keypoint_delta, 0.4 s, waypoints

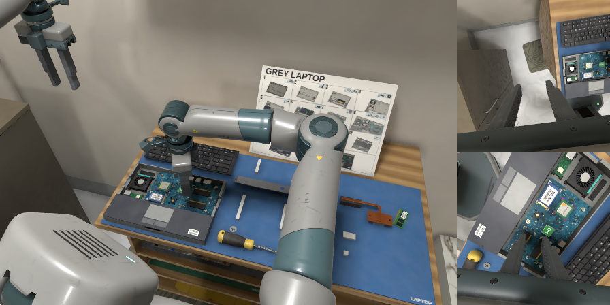R -129 792 632, -1 100 1, -16 -1 99, 32. L -451 542 797, 0 100 0, 96 0 -27, 50. Base. Camera 1696, 0 72 70, 100 0 0

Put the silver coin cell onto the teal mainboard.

R595516435527500509476501486 L500500500499500500499500500 B500500500
